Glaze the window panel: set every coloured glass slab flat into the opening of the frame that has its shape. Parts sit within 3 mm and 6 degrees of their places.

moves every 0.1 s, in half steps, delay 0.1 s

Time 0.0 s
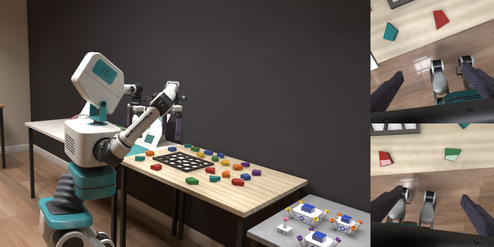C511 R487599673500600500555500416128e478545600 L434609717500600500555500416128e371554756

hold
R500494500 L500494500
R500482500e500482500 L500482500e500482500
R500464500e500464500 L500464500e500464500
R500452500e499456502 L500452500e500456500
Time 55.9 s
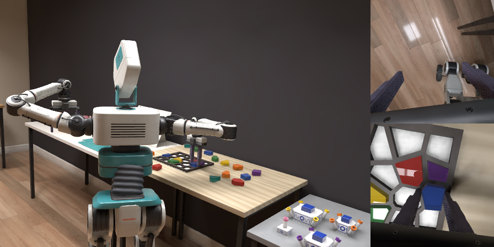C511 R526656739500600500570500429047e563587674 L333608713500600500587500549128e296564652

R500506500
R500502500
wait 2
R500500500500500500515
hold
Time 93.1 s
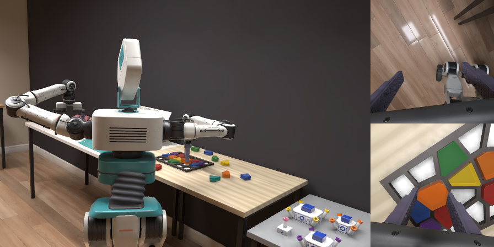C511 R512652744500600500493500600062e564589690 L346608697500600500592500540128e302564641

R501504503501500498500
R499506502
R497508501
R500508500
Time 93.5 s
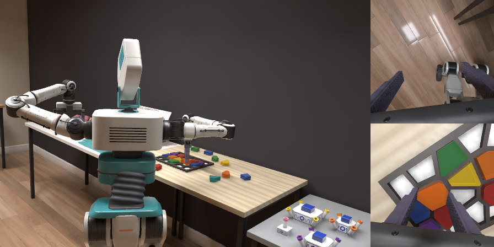C511 R512653744500600500493500600062e564590690 L346608697500600500592500540128e302564641

R502508501
R502508501
R500508500
R500508500
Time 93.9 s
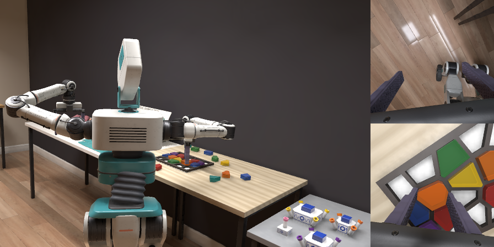C511 R512655744500600500493500600062e564590690 L346608697500600500592500540128e302564641

R500508500
R500506500
hold
hold
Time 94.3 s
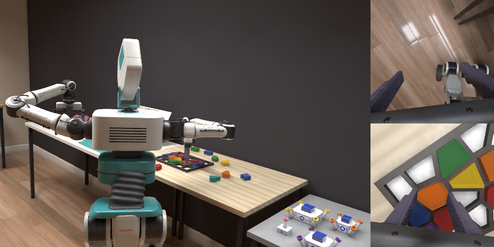C511 R512656744500600500493500600062e564590690 L346608697500600500592500540128e302564641

R500500500500500500510
R500500500500500500505
hold
hold
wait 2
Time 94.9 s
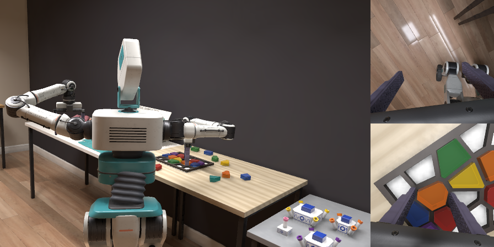C511 R512656744500600500493500600067e564590690 L346608697500600500592500540128e302564641

R500490500
R500470500
R502460494
R506466490500496500500
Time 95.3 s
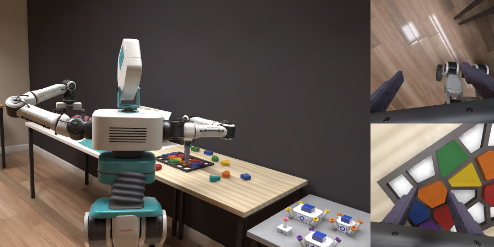C511 R512651744500600500493500600067e564589690 L346608697500600500592500540128e302564641

R520476471500490500500
R540482445500480500500
R556488419500472500500
R567494404500466500500
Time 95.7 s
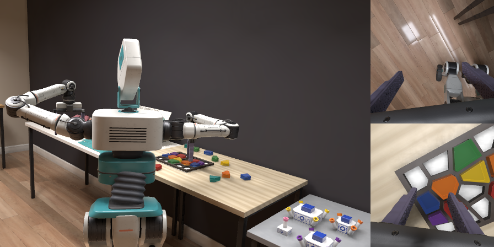C511 R520647733500600501479499598067e570586676 L346608697500600500592500540128e302564641

R572498397497464501500e525474359
R573500394497462501500e510478349
R573500394498462499500e493484346
R573500394498462499500e475480348
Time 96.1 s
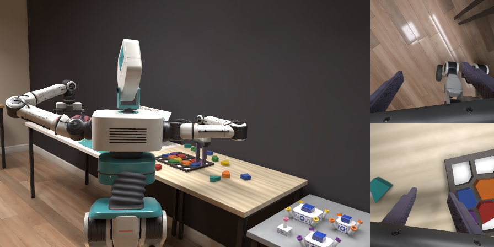C511 R536647710500600501453499588067e572580643 L346607697500600500592500540128e302564641

R568506400498466499500e462488359
R562512411498470499500
R546520434498476499500
R527524461498486499500
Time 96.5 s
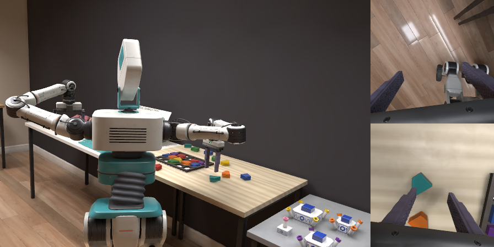C511 R549649691500600500434499575067e563578617 L346608697500600500592500540128e302564641

R513522484500494500500
hold
hold
hold
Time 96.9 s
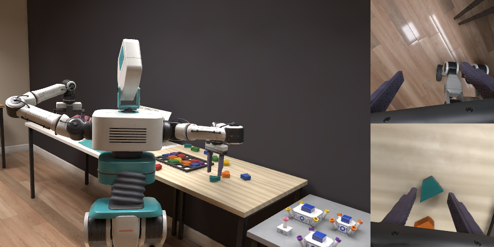C511 R550652689499600501432499573067e561578614 L346608697500600500592500540128e302564641

R500506500499500497500
R500514500499498497500
R499520502
R499522502
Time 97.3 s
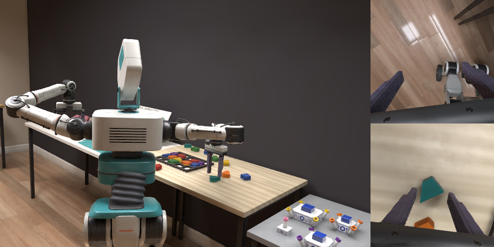C511 R550655689501600500431500573067e562577616 L346608697500600500592500540128e302564641

R502518501
R500512500
R500506500
hold
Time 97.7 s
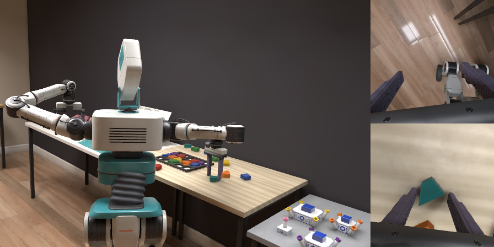C511 R551658689501600500431500573067e562577616 L346608697500600500592500540128e302564641

hold
R500500500498500499476
Re503508503
hold
hold
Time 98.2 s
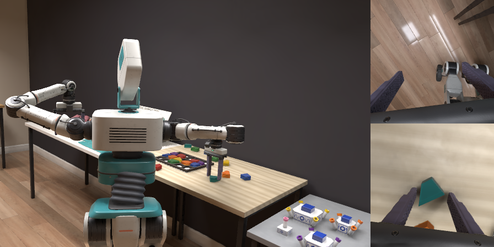C511 R551658689501600499431501573061e563578617 L346608697500600500592500540128e302564641

hold
hold
R500496500500500500492
R500478500502500501500
R499460502
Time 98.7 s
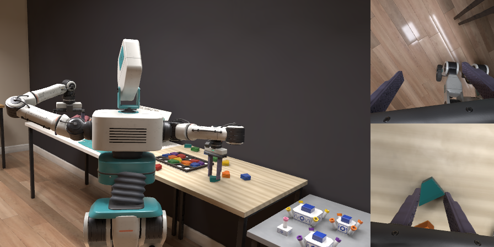C511 R551657689501600499431501573050e562578616 L346608697500600500592500540128e302564641

R495452507500494500500
R489452517499486502500
R473458539499466502500
R457468563500444500500e539512585
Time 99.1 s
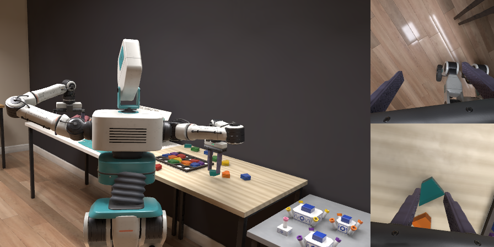C511 R549647692500600500426500567050e565578620 L346608697500600500592500540128e302564641

R443482583500428500500e545516613
R433492591500418500500e538518636
R426498593500414500500
R422498591502414501500
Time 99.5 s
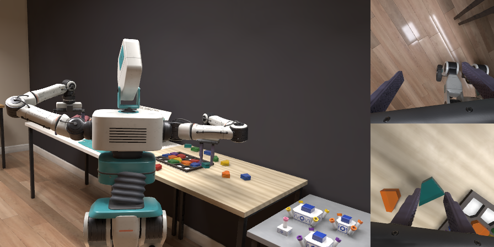C511 R536643710501600499401501517050e572581649 L346608697500600500592500540128e302564641

R419500588501414503500
R416500585502414501500
R413500581502414501500
R410500578500414500500
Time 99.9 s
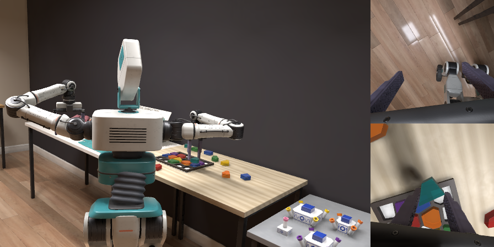C511 R520643726500600500408500460050e571585672 L346608697500600500592500540128e302564641

R409500575500414500500e445512620
R406500572502414501500
R403498569502414501500
R403502564501414503500
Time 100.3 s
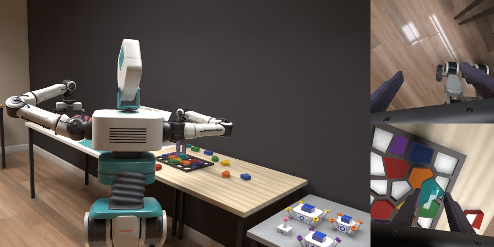C511 R497643745501600499459500409050e554589704 L346608697500600500592500540128e302564641

R411506555501422503500
R424512543502436501500
R450516527502458501500
R475522514502478501500
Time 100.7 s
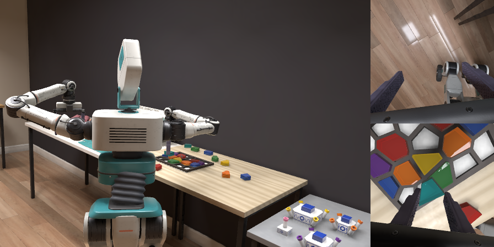C511 R481645755501600499507499400050e543590715 L346608697500600500592500540128e302564641

R491530505
R497534501
R500522500
hold
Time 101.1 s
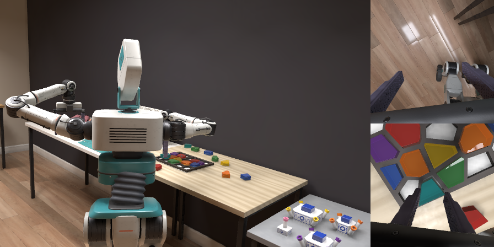C511 R477651757500600500517500401050e540593717 L346608697500600500592500540128e302564641

hold
hold
R501500498
R499504497
R499506497499502502500
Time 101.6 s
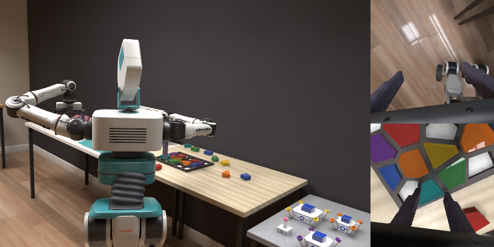C511 R477652756500600500516500401050e540593717 L346608697500600500592500540128e302564641

R500508500
R500508500500500500500
R500508500
R500508500
